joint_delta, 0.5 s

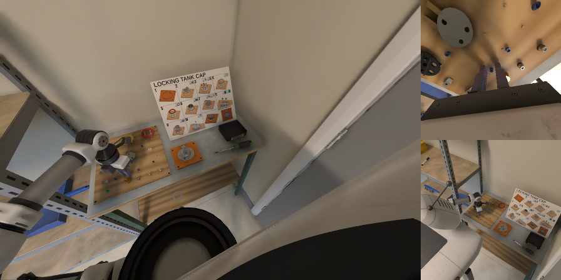R joints -81 90 95 112 92 85 5, 656 189 824, 0 0 -100, -60 -80 0, 20. Torso joints 601. Base. Camera 240 -32 1388, 59 -27 -76, -41 -91 0

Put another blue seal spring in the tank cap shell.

R500500500500500500500480
